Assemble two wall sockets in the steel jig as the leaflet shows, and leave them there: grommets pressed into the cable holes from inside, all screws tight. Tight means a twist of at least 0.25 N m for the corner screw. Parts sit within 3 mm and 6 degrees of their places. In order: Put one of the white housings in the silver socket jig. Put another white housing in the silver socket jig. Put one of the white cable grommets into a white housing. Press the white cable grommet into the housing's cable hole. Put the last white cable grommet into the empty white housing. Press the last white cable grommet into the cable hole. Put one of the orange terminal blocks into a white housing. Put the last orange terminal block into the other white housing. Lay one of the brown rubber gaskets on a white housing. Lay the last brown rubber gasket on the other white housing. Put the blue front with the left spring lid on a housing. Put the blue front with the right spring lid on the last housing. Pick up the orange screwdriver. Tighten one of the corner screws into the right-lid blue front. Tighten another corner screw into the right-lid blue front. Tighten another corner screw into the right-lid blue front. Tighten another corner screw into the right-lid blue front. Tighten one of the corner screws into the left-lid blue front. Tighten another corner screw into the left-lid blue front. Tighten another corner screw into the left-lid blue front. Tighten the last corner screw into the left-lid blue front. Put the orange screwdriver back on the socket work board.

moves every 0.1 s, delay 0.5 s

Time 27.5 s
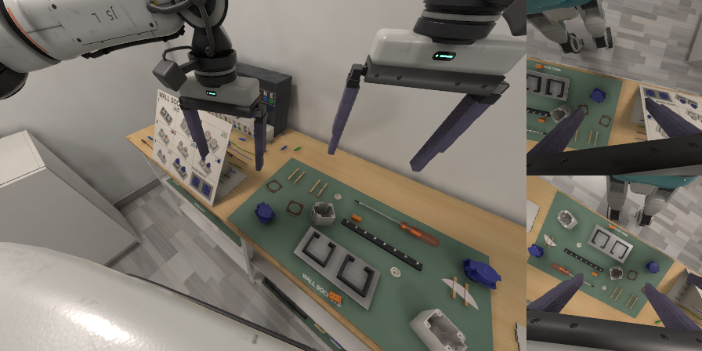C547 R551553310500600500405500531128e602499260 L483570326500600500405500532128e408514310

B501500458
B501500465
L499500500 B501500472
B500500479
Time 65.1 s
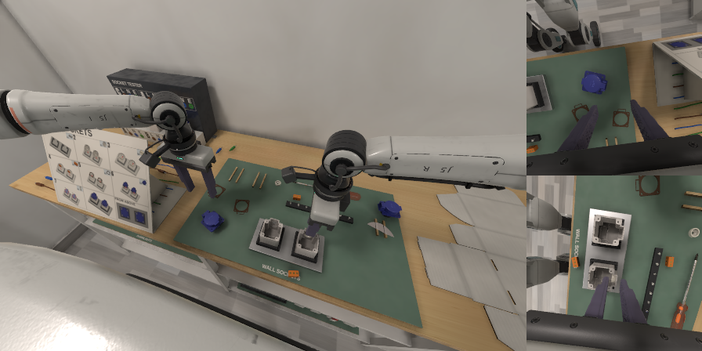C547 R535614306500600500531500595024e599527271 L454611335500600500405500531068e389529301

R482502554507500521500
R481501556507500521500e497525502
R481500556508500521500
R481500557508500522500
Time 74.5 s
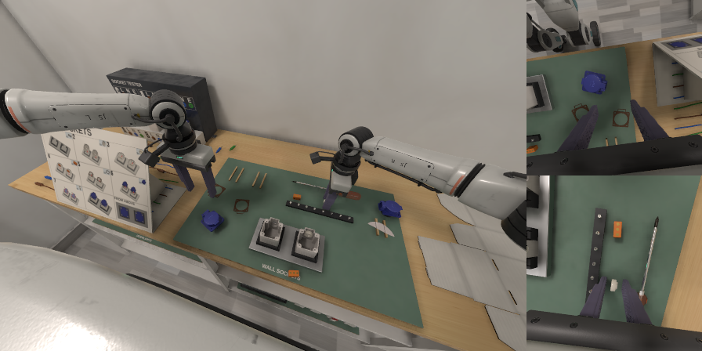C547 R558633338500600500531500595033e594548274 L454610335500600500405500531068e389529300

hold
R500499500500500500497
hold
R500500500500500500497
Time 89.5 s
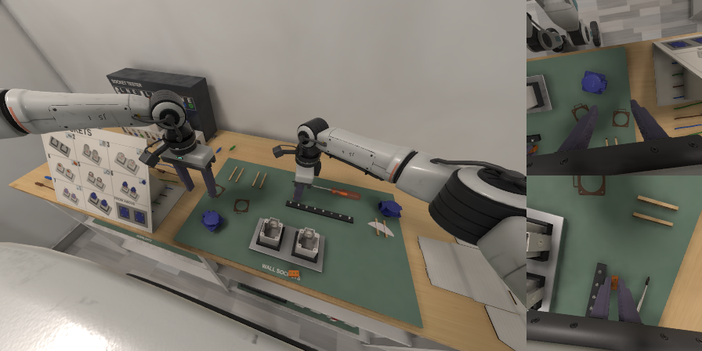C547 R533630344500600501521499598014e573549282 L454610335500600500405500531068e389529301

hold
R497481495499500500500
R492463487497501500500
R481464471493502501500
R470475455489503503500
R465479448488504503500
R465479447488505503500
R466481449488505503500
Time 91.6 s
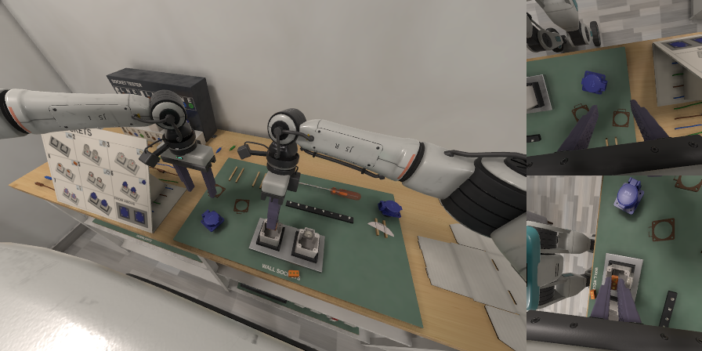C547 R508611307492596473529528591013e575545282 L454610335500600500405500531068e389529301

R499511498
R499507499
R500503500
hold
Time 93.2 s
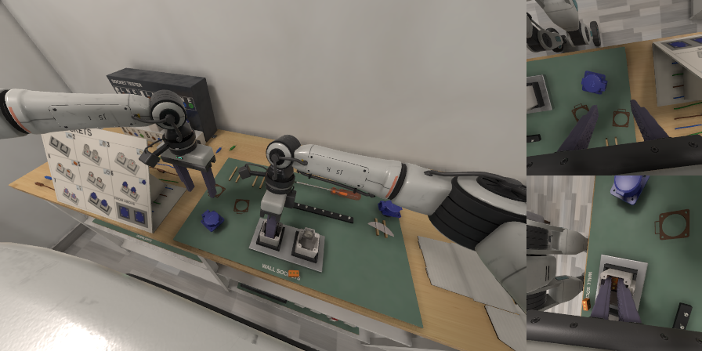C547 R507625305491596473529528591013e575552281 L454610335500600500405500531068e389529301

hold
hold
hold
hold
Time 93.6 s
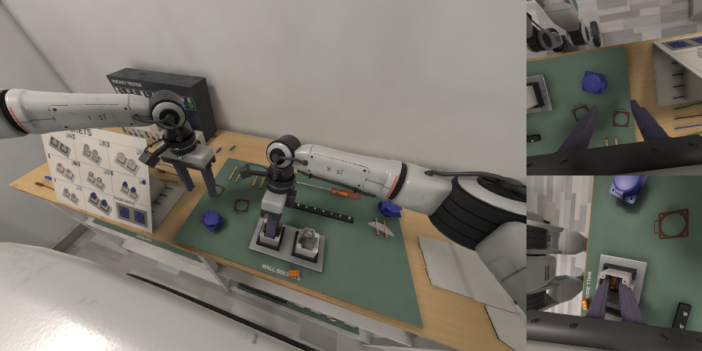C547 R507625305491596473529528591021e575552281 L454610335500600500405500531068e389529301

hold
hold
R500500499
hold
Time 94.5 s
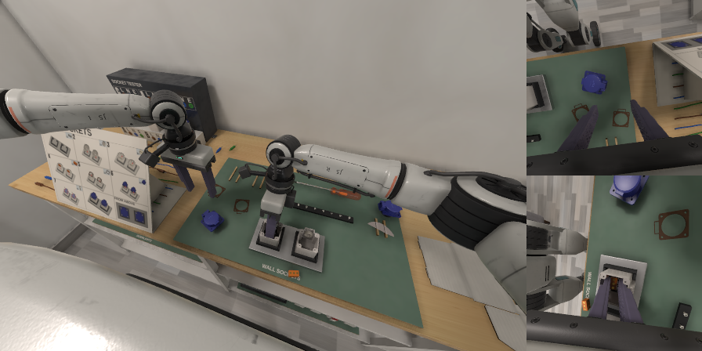C547 R507625305491596473529528591017e574552281 L454610335500600500405500531068e389529300

R500492501504500499500
R501484502513500496500
R501477502522500493500
R500473501518500494500
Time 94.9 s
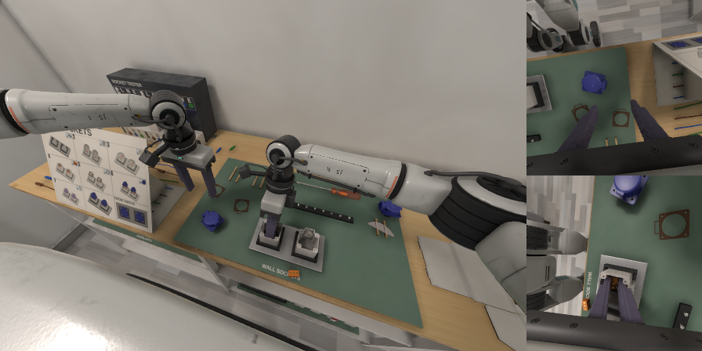C547 R507625305491596473529528591017e575552281 L454610335500600500405500531068e389529300

R500474500509500497500
R500484500503500499500
R500495500
hold
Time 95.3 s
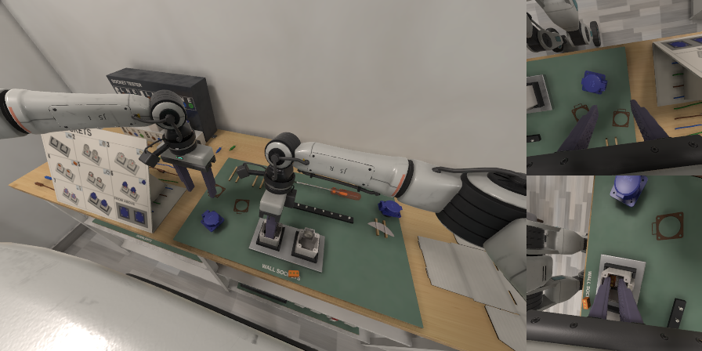C547 R507622305494598482530519594017e577548281 L454610335500600500405500531068e389529300

hold
R511502481500494500504
R522503461500488500500
R529505450500485500500
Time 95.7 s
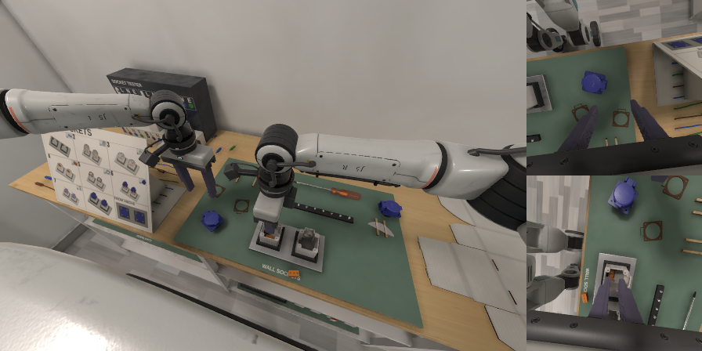C547 R507612306500600501530500595017e579539281 L454610335500600500405500531068e389529300

R529508449499484500500
R521521463499488500500
R511531481499494499500
R504523492
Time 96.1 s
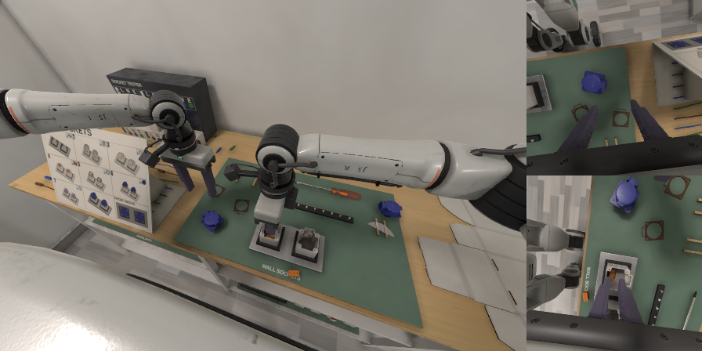C547 R509612303500600500527500596017e581539280 L454610335500600500405500531068e389529300

R500508498499499500500
hold
hold
R500509500
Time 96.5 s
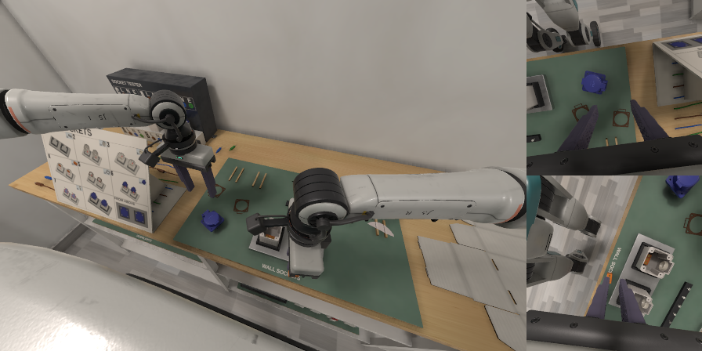C547 R520617284499600501507499600021e595542275 L454610335500600500405500531068e389529301

R499518501
R499518500
R500513499
R500507500
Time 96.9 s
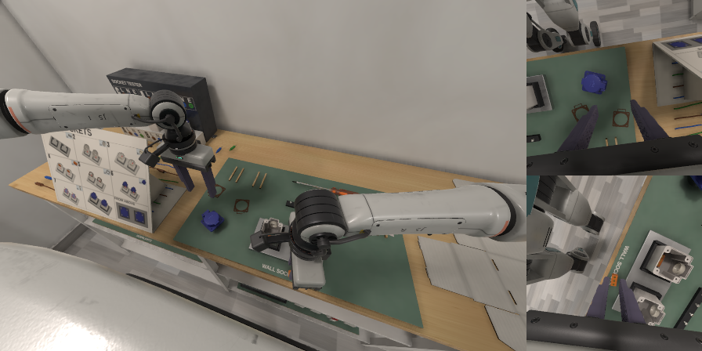C547 R521622281500600500504500600021e595545274 L454610335500600500405500531068e389529301

hold
hold
R500500500500500500496
hold
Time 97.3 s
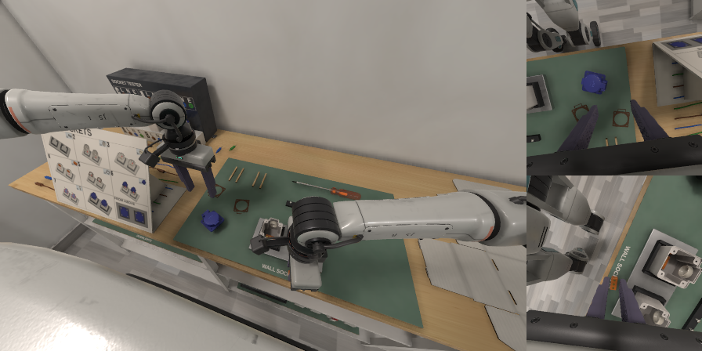C547 R521628281500600500504500600021e594548274 L454610335500600500405500531068e389529300

hold
R500500500500500500496
hold
R500499500500500500496
hold
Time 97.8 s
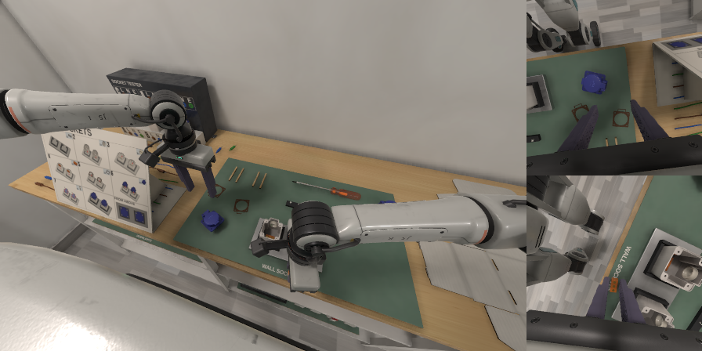C547 R521630282500600500504500600021e594549274 L454610335500600500405500531068e389529301

hold
hold
hold
R500479501
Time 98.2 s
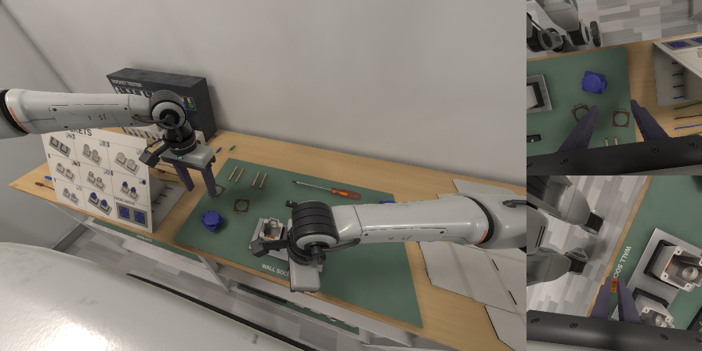C547 R521630282500600500504500600014e594549274 L454610335500600500405500531068e389529301

R502458503499501500500
R509453515493507501500
R517459527487512502500
R521471537483516503500
R521484538483517503500
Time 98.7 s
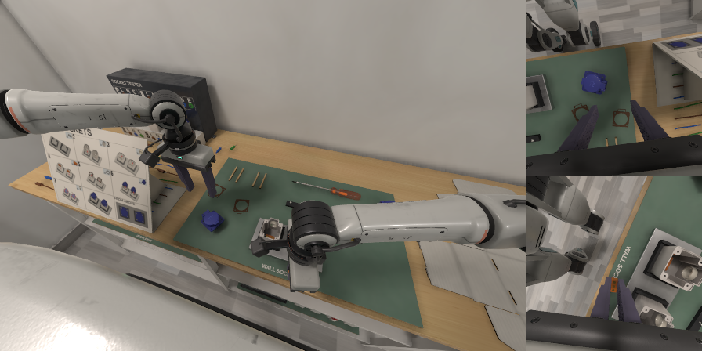C547 R521629281500600500504500600013e594549274 L454610335500600500405500531068e389529300

R515501526488512502500
R507514512495505501500
R502513503
hold
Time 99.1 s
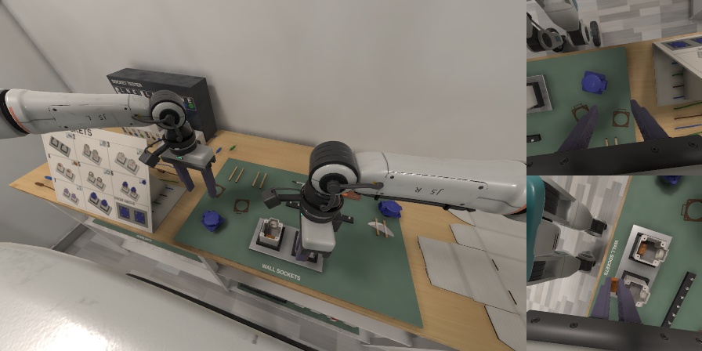C547 R526610290497599487517513598013e598540273 L454610335500600500405500531068e389529301

R500501500
hold
R500502500
R500510499
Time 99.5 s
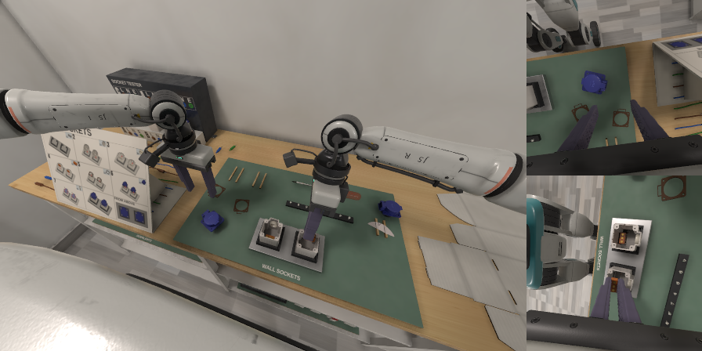C547 R531611299491596472530529591013e598542273 L454610335500600500405500531068e389529300

R499519499
R499521498
R499519497
R499522495500499499500
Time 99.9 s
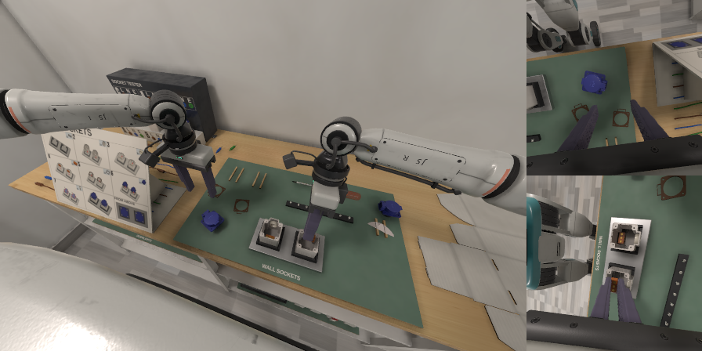C547 R531611299491596473530528591013e598543273 L454610335500600500405500531068e389529300

R498517497
R499510498500500500500
R499507499
hold
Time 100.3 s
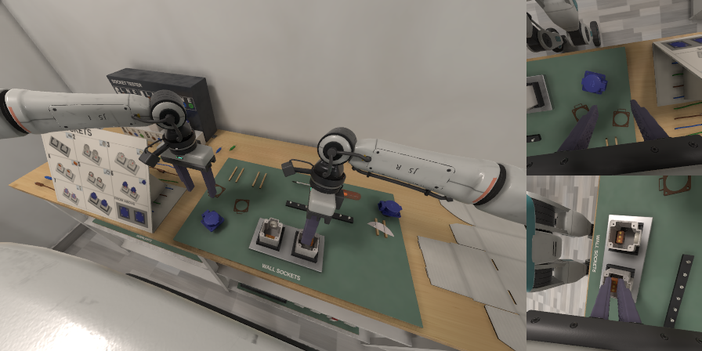C547 R531618299491596474530528591013e597545273 L454610335500600500405500531068e389529301

hold
R500501500
R500499500e501495500
R501497500
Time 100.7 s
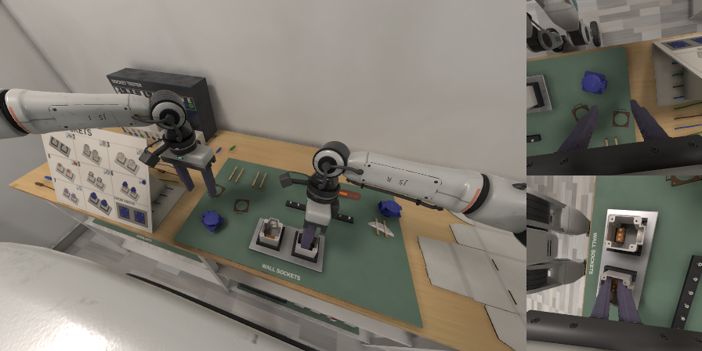C547 R531624298492596473529528591013e597549273 L454610335500600500405500531068e389529301

R501495501
R502489502
R503482504
R502476505
R502473507502500499500
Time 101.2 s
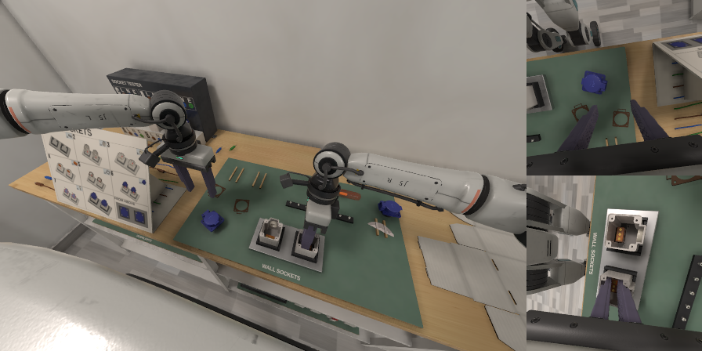C547 R531625297491596473529529591013e597549272 L454610335500600500405500531068e389529300

R506476520507500498500
R510483533512500496500
R511501537514500496500
R510520534513500496500
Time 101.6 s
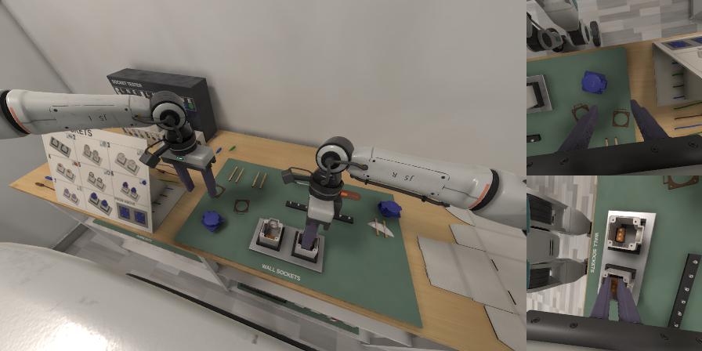C547 R531620298491596473529528591013e597546272 L454611335500600500405500531068e389529301

R507533526510500497500
R505538517507500498500
R503532510505500499500
R501522506503500499500
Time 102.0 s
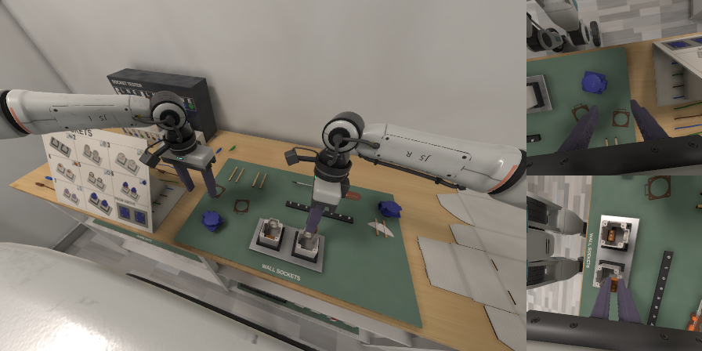C547 R534610307494598483530518594013e598540273 L454611335500600500405500531068e389529301

R500514503
R500510501
R500505500
R500501499500500500510
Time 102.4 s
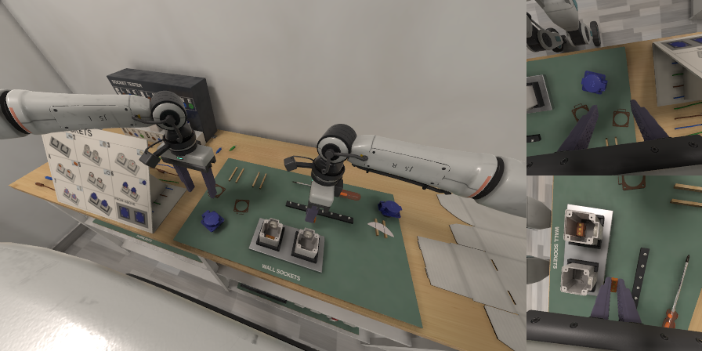C547 R538623318499600497531503595013e596544274 L454611335500600500405500531068e389529301

R500500499500500500509
hold
hold
hold
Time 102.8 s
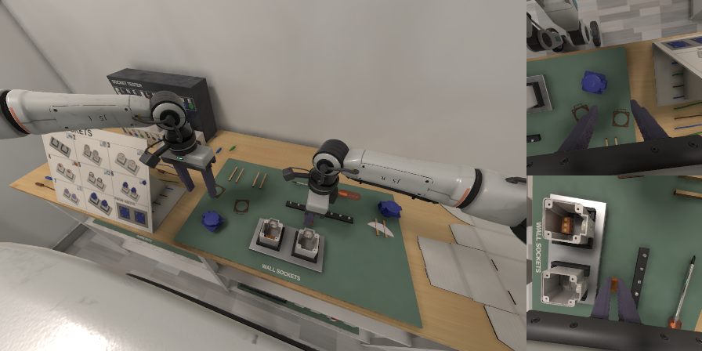C547 R538630320500600500531500595013e595547274 L454611335500600500405500531068e389529301

hold
R501500500
R503500500
R505500499
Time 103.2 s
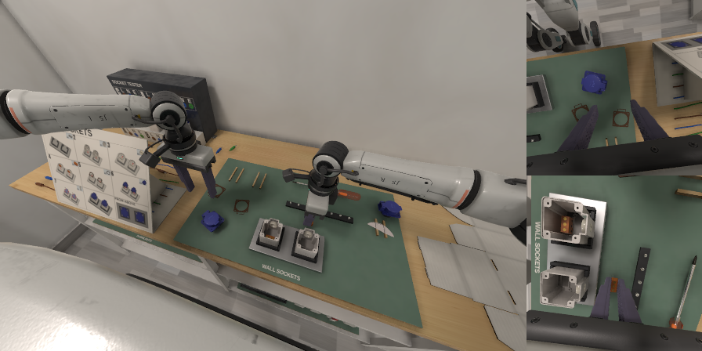C547 R538630320500600500531500595023e595548274 L454611335500600500405500531068e389529301

hold
hold
R500500500
hold
R500500500500500500496
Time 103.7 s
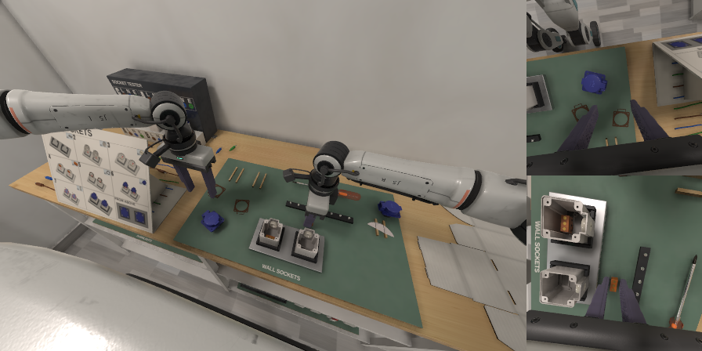C547 R538630320500600500531500595022e595548273 L454611335500600500405500531068e389529301

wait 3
R500500500500500500496
hold
R500500500500500500496
hold
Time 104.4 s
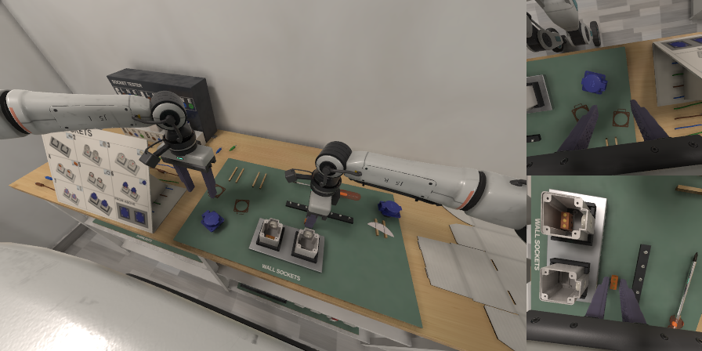C547 R539630319500600500531500595022e596547273 L454611335500600500405500531068e389529301

R500500500500500500496
hold
hold
R500480500
R499460497499500500500
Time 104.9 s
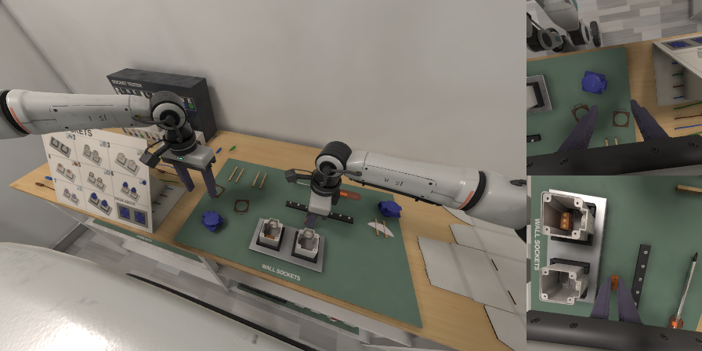C547 R539630319500600500531500595013e596547273 L454611335500600500405500531068e389529301

R495453484494500502500
R490458468488500504500
R486469457483500505500
R485483455481500505500
R490501469487500504500
R495513486494500502500
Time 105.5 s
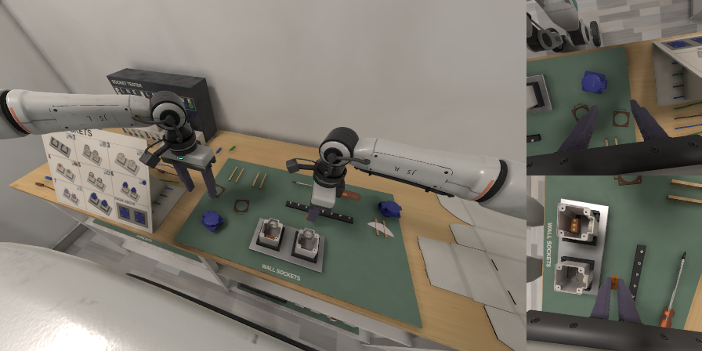C547 R539619318500600499531501595013e597543273 L454611335500600500405500531068e389529301

R498512495
hold
hold
hold
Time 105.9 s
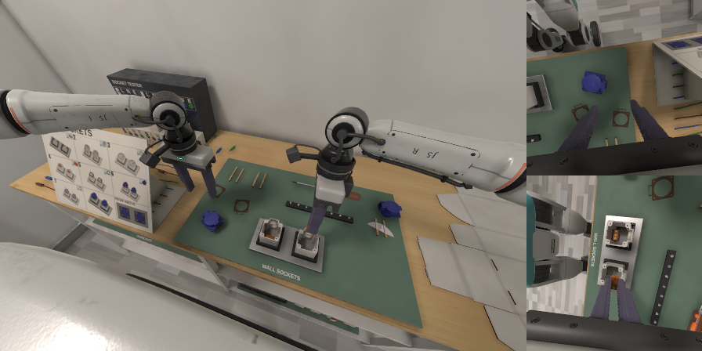C547 R533608301493597476530525592013e599540272 L454611335500600500405500531068e389529301

R500511499
R500520498
R499522498
R499519498
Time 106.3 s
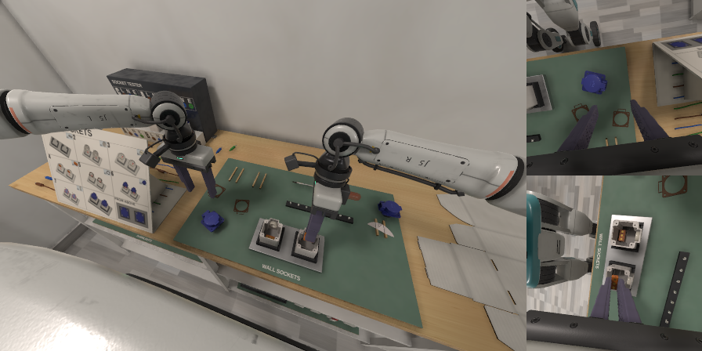C547 R532612299492596473529528591013e598543272 L454611335500600500405500531068e389529301

R498517496
R499514496
R499511497
R500507499
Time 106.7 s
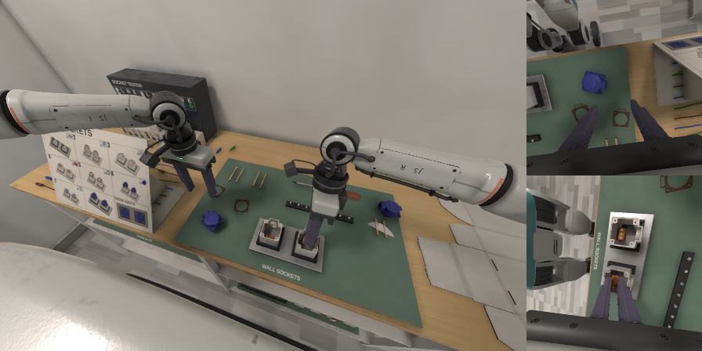C547 R532617298492596473529528591013e598545272 L454611335500600500405500531068e389529301

R500503501
hold
R500500500
hold
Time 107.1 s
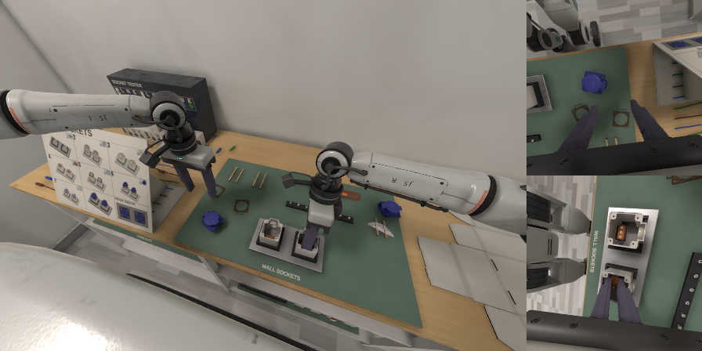C547 R532624297492596473529528591013e598549272 L454611335500600500405500531068e389529301

R500500500500500500510
hold
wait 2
R500500500500500500503
hold
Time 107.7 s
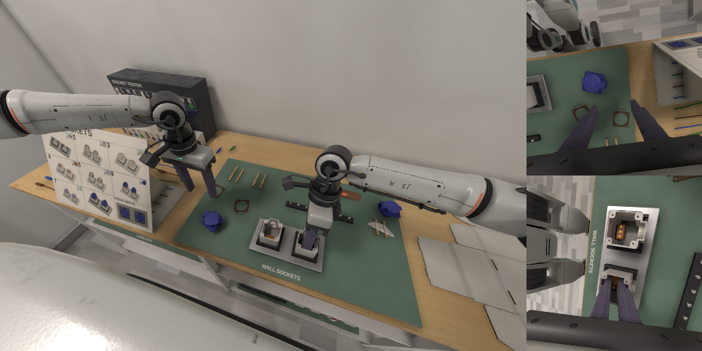C547 R532626297492596473529528591013e598550271 L454611335500600500405500531068e389529301

R500500498499500500496
R500500499
hold
hold
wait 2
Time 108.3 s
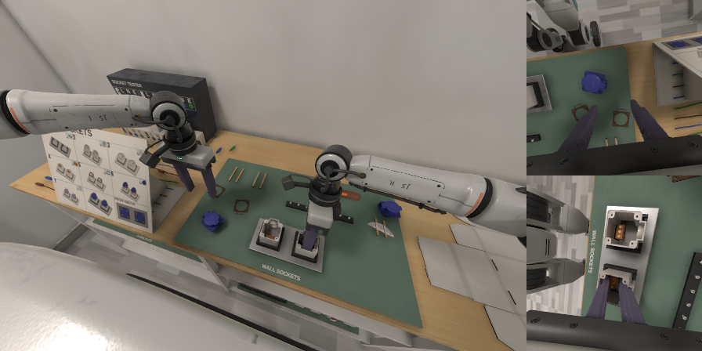C547 R532626297492596473529528591021e598550271 L454611335500600500405500531068e389529300

R500497501501500500500
R500492501504500499500
R501484502514500496500e510480497
R501477501522500493500
R500473500518500494500
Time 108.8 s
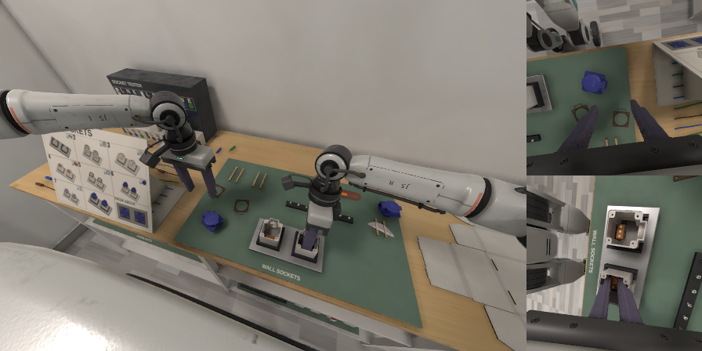C547 R532626297492596473529529591016e598550272 L454611335500600500405500531068e389529301

R499473501509500497500
R500484501503500499500
R501495500
hold
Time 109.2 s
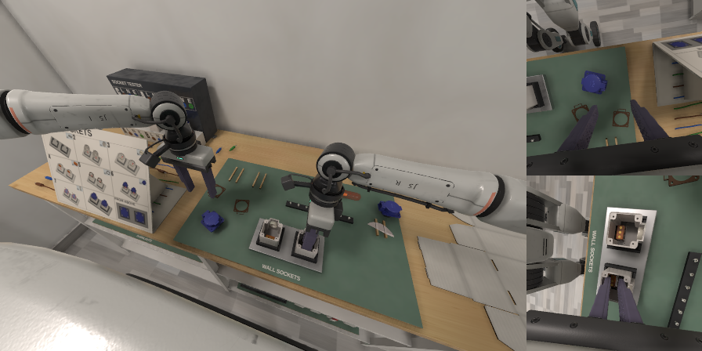C547 R532622297494598482530519594016e600546271 L454611335500600500405500531068e389529300

R500500500
hold
L501500501 B500500502
R502500499500501500500 L503500501500501500500 B500500505
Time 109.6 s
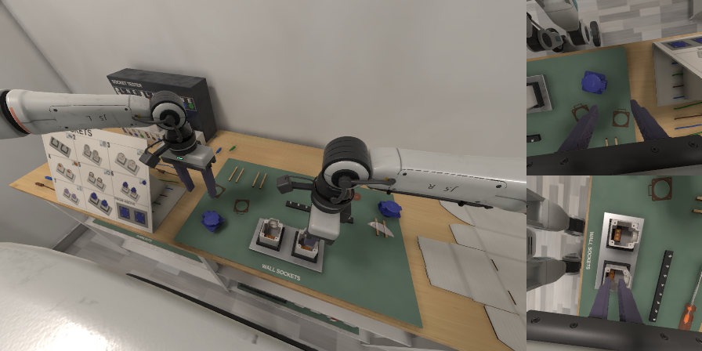C547 R532612297500600501531499595016e602537270 L454611335500600500405500531068e389529301

R503500499 L504500501 B500500508
R503500499500501500500 L505500501500501500500 B500500511
R504500498500501500500 L506500502500502500500 B500500514
R506500497500502500500 L508500503500502500500 B500500517
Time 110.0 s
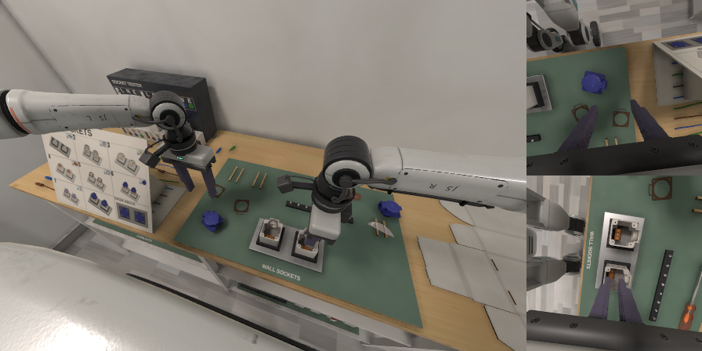C547 R532612297500600500531500595016e602537270 L454611335500600500405500531068e389529301

R507500497500503500500 L511500503500502500500 B500500519
R508500496500503500500 L513500504500503500500 B500500520
R510500495500503500500 L514500504500504500500 B500500521
R511500495500504500500 L516500504500504500500 B500500522
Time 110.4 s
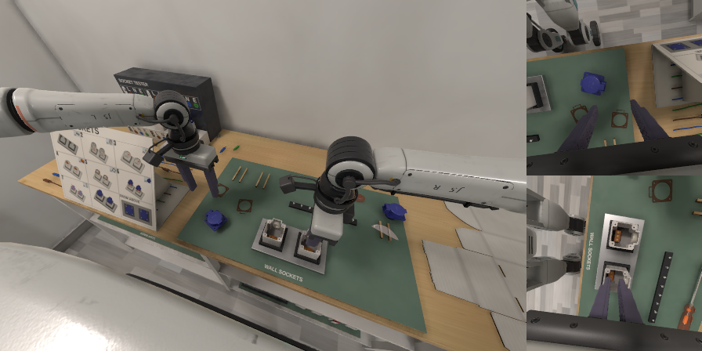C547 R533612297500600500532500595016e603537269 L456611335500600500405500532068e391529302

R511500494500504500500 L517500505500504500500 B500500522
R511500494499504500500 L517500505500504500500 B500500522
R511500494499504500500 L517500504500504500500 B500500521
R511500493500504500500 L518500503500504499500 B500500519
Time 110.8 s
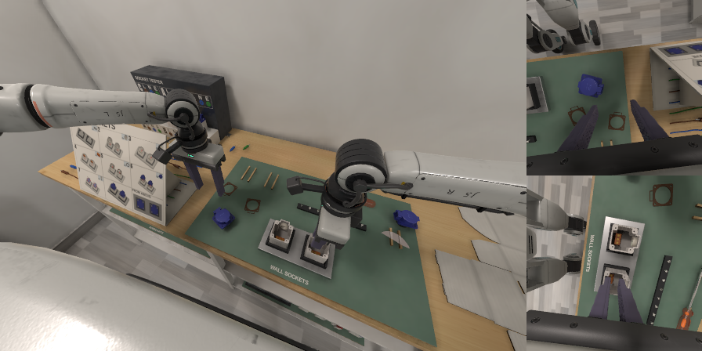C547 R537612295500600500536500593016e606537267 L461611337500600500407500536068e395529306

R511500493500504500500 L518500503500504499500 B500500516
R510501494500504500500 L516500503500503500500 B500500514
R508501494500503500500 L514500503501503500500 B500500512
R507500495500502500500 L512500502501503500500 B500500509
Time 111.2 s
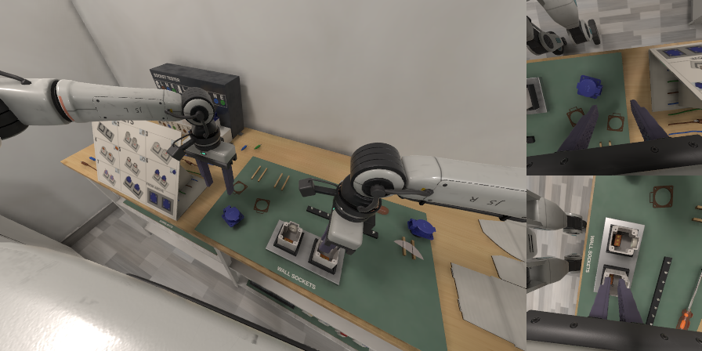C547 R541612293500600500542500591016e610537263 L469611339499600500409500542068e401528310

R506500496500502500500 L510500502500502500500 B500500505
R505500497500502500500 L508500501500502500500
R504500498500502500500 L506500501
R503500498 L504500501500501500500
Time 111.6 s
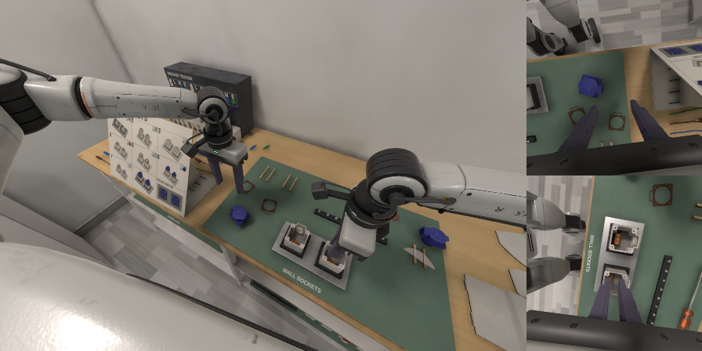C547 R546612290500600500547500588016e614538259 L476611340500600500412500547068e407528314

L503500500
hold
hold
hold
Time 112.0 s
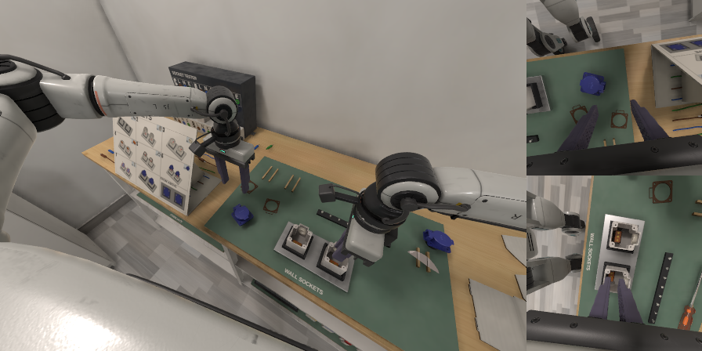C547 R548612288500600500550500587016e616538257 L480611341500600500413500550068e411528315

R519501503500499500540 L504509510500504500460
R538503507500498500540 L509519522500508500460
R550505509500498500540 L513526529500510500460
R555505510500498500540 L514528531500511500460
R557504510500498500533 L512526528501510499464
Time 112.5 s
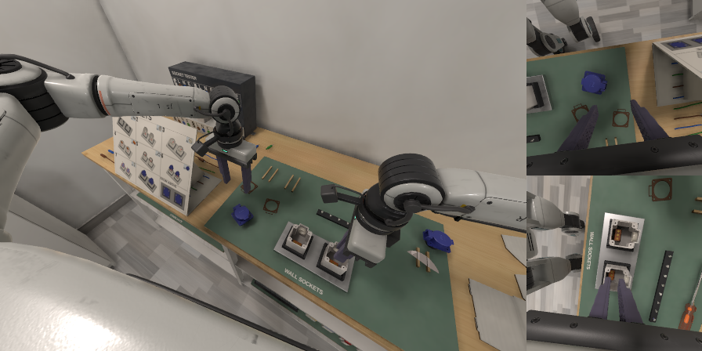C547 R549612288500600500550500587016e617538256 L481611341500600500414500551068e412528316

R557504510500498500500 L510520523501508499500
R556504510500497499500 L506511513501505500500
R556504510500497499500
R556504510500498499500e505498485
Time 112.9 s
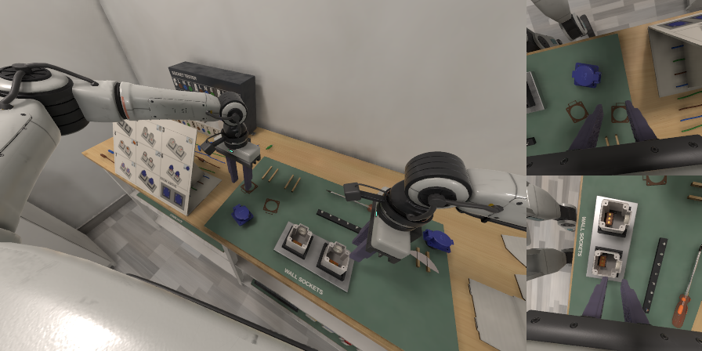C547 R563613290500600500548500588039e624538246 L484618349500600500419500559036e418532319

R556504510500498499500e504498487
R557504511500497499500e502500493
R556504511500497499500e501500496
R549503509501498499500
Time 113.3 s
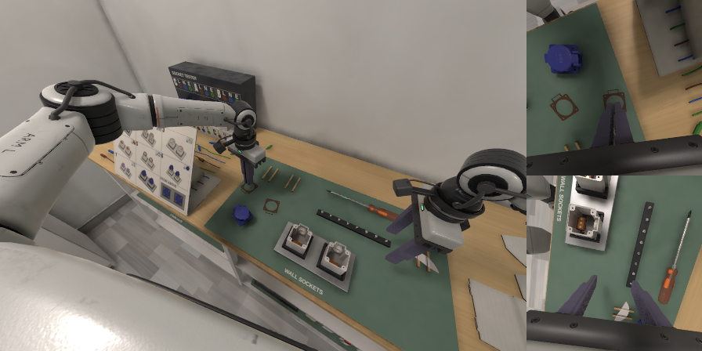C547 R588615294499600500545500589072e630538233 L489626358500600499427500568000e427538321

R540502507501498499500
R523502504
hold
hold
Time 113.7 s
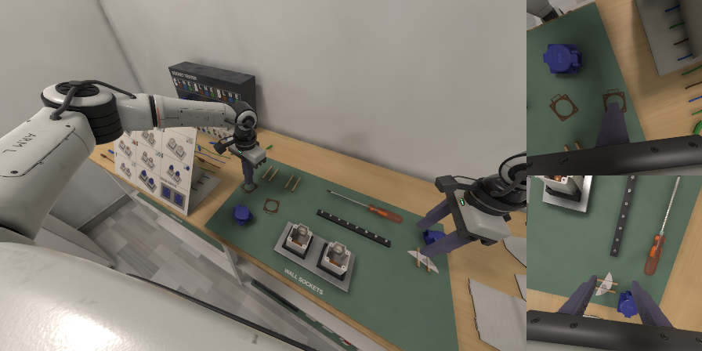C547 R613617299499600499542501591072e632538227 L489626358500600500427500568000e427538321

hold
L500509501
L499518501
L499519500
